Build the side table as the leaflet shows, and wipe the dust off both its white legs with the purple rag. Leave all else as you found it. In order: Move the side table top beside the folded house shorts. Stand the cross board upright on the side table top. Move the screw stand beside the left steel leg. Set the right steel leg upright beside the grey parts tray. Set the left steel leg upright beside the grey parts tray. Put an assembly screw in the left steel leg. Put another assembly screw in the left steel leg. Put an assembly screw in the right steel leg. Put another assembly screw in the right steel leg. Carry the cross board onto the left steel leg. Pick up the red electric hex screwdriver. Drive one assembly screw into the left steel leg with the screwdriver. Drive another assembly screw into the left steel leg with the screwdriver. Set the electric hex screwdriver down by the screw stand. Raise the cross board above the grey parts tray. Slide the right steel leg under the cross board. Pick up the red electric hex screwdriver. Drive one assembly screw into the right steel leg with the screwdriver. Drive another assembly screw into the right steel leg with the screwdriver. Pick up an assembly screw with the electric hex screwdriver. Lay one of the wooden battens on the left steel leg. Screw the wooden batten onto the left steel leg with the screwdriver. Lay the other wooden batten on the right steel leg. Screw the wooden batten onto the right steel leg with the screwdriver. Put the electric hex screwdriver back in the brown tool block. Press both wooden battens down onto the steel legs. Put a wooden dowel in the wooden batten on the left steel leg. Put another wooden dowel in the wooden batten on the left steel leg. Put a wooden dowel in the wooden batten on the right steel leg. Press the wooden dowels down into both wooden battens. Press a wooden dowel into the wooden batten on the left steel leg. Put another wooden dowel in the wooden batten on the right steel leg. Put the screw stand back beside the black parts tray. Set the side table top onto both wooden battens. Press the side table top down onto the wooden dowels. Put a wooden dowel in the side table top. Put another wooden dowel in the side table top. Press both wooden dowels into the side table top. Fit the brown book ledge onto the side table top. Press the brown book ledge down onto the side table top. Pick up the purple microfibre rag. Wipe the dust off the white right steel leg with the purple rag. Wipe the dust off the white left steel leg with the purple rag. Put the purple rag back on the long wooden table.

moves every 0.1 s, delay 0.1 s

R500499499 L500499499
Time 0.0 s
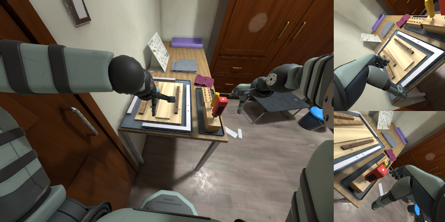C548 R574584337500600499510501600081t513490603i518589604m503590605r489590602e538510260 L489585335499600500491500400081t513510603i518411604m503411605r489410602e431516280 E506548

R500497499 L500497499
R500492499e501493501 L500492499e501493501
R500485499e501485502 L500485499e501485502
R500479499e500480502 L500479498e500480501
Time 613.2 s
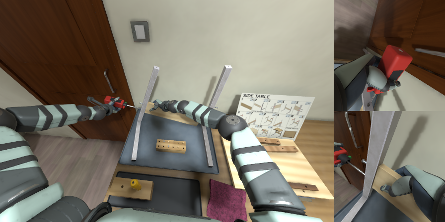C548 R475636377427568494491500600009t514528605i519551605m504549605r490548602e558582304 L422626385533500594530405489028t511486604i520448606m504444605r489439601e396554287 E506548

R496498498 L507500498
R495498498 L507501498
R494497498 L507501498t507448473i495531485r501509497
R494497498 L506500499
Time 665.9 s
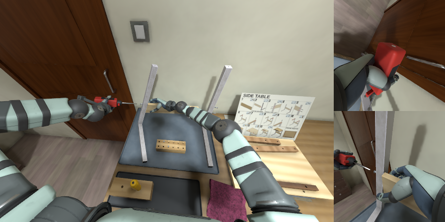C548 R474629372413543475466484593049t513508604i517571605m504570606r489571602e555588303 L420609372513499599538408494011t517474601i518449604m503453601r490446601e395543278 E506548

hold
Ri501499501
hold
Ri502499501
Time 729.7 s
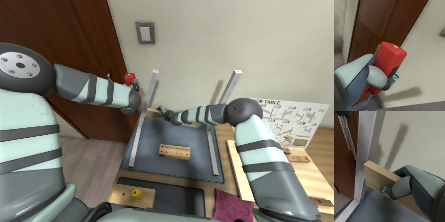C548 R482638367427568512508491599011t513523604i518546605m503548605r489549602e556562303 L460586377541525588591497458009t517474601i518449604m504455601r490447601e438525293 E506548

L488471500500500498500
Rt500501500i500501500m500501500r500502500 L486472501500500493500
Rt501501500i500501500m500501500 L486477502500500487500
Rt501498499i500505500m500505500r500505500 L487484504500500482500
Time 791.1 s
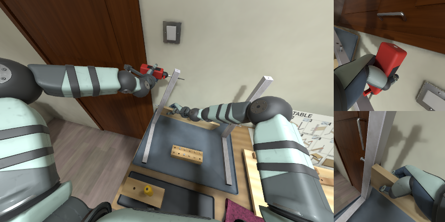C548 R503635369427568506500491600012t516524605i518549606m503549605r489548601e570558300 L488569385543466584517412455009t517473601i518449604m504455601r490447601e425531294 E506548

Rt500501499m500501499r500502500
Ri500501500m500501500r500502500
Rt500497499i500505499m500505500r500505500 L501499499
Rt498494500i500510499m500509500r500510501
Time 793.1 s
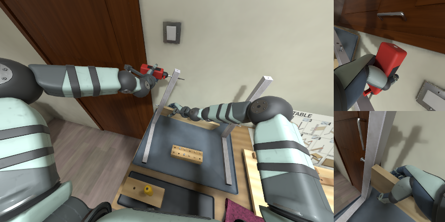C548 R504635369427568506500491600050t513508604i517570605m504571605r489571602e571558300 L489569385543466584517412455009t517473601i518449604m504455601r490447601e426532295 E506548

R510490498
R518482497
R523477495
R524474492
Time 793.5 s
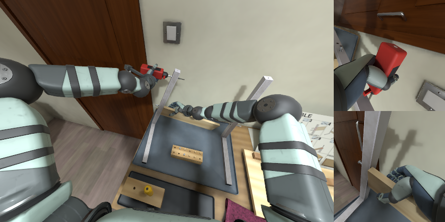C548 R509630369427568506500491600050t513508604i517570605m504571605r489571602e576553297 L489569385543466584517412455009t517473601i518449604m504455601r490447601e426531295 E506548

R520475488
R513478482
R507483481
R503489487
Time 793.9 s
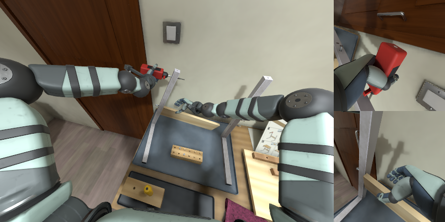C548 R516620363427568506500491600050t513508604i517570605m504571605r489571602e582544291 L489569385543466584517412455009t517473601i518449604m504455601r490447601e425532295 E506548

R501494493
hold
hold
hold
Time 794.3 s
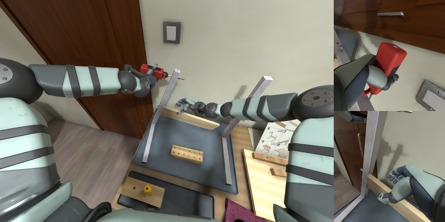C548 R517618361427568506500491600050t513508604i517570605m504571605r489571602e583542290 L489569385543466584517412455009t517473601i518449604m504455601r490447601e426532295 E506548

hold
Rt500499500i500501500m500499500
Rt500495501i499506501m500491498r500494499
Rt500489501i498512501m501473483r501477490
Rt500485500i496515499m501469467r501467474
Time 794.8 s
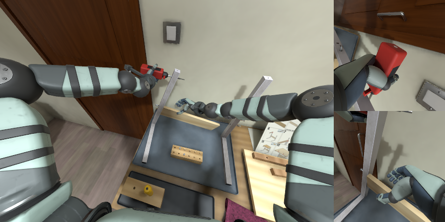C548 R517618361427568506500491600052t513503605i516578606m504558600r490562600e583542290 L489569385543466584517412455009t517473601i518449604m504455601r490447601e426532295 E506548

Rt500487498i496511497m501479464r502471462
Rt500492498i498506498r501486465
Ri499503499m501498490
Rm500499496r501500493
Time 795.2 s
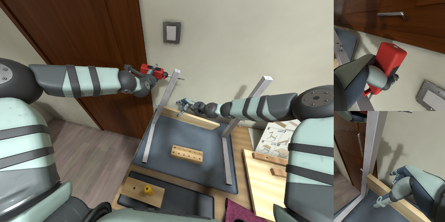C548 R517618361427568506500491600060t513490603i513588604m505537565r491534558e583542290 L489569385543466584517412455009t517473601i518449604m504455601r490447601e426532295 E506548

Rr500500497
hold
R500499498500501501500t500508501i500497501r500500499
R500499497499502503500t500512501i500493501
R499498494496505507500t500513501i500490501
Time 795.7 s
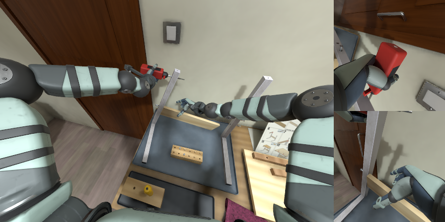C548 R517618361426567506501492600055t513494604i513587604m505536563r492534555e583543290 L489569385543466584517412455009t517473601i518449604m504455601r490447601e426532295 E506548

R498497490493509512500t500512500i500490500
R497496488491513517500t500511500i500490500
R496496486490515520500t500511500i500490500
R496496485489515521500t500511500i500489500
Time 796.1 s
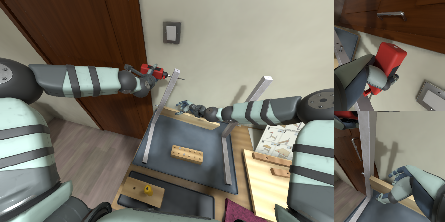C548 R515616357415552512517505598033t513509604i513574605m505536563r492534555e588545289 L489569385543466584517412455009t517473601i518449604m504455601r490447601e426532295 E506548

R496496484489515521500t500510500i500489500
R495496485489515521500t500507500i500489500
R494496485488515521500t501509498i501488498m500500499r500500499
R494497486488516521500t500498500i499500500m501500500r499500500
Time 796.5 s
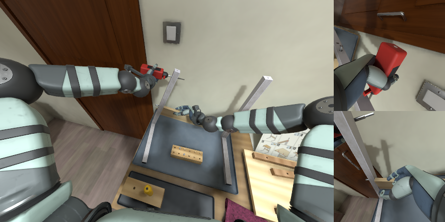C548 R513614351407526526534530589016t513520604i513560605m505536563r492534555e592549288 L489569385543466584517412455009t517473601i518449604m504455601r490447601e426532295 E506548

R493499488489516521500t500499500i500501500m500501500r500500501
R491502491489515521500t500507499i500492499m500500499r501500500
R489504495489515521500t503527491i504474491m500500498r500500498
R487506497489515521500t500499501i500501501m500500501r500500499
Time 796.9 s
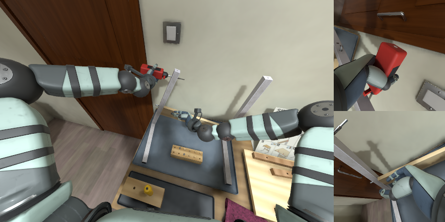C548 R510613348410506543539553575012t513522604i513557605m505537562r492534556e592553290 L489569385543466584517412455009t517473601i518449604m504455601r490447601e426532295 E506548

R487507498489515521500m500500501r500500501
R487507499489515522500t499487503i498513503
R487506499489515522500i498504501r500500501
R487506499488515521500i499501500
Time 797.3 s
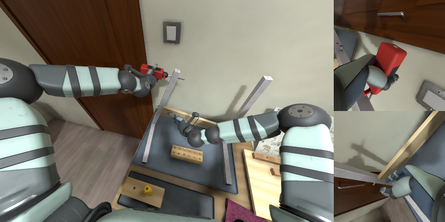C548 R505616348426486565532579552012t513522604i514557605m505537562r492534556e587563296 L489569385543466584517412455009t517473601i518449604m504455601r490447601e426532295 E506548

R486506500488516521500
R485506503489516521500
R483506505489516521500
R482505507489516522500
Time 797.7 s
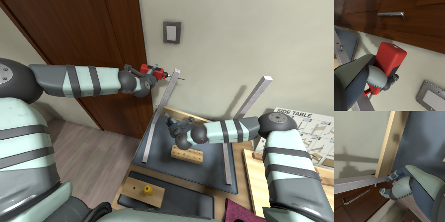C548 R499619350449479583514594532013t513521604i513558605m505537562r492534556e581580300 L489569385543466584517412455009t517473601i518449604m504455601r490447601e426532295 E506548

R481505508490516522500 Lt504465482
R481504508490516521500
R481504508489516521500
R482503508490515520500
